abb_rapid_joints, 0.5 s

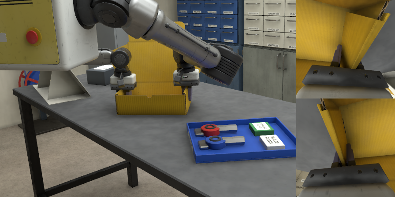R joints 41 43 -54 94 55 -92 31, 514 -282 46, 0 -2 -100, -16 99 -2, 9. L joints 58 10 -85 86 59 -87 84, 471 -33 35, 0 1 -100, -16 99 1, 23. Torso joints 380. Base. Camera -908 -695 484, 89 36 -28, 36 -93 -7
T_ROB_R: MoveAbsJ [41.2,42.6,-54.1,94.4,55.3,-91.5,31.0], vmax, fine, tool0;
T_ROB_R: g_MoveTo 8.7;
T_ROB_L: MoveAbsJ [58.4,10.5,-85.4,85.6,59.1,-86.7,84.2], vmax, fine, tool0;
T_ROB_L: g_MoveTo 22.8;
Set_torso [380.5];
Set_base [0.0,0.0,0.0];

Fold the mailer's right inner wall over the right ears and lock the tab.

T_ROB_R: MoveAbsJ [42.9,40.5,-60.2,94.2,43.9,-96.9,35.2], vmax, fine, tool0;
T_ROB_R: g_MoveTo 27.4;
T_ROB_L: MoveAbsJ [57.7,10.5,-85.6,84.9,58.8,-85.7,83.9], vmax, fine, tool0;
T_ROB_L: g_MoveTo 21.1;
Set_torso [379.5];
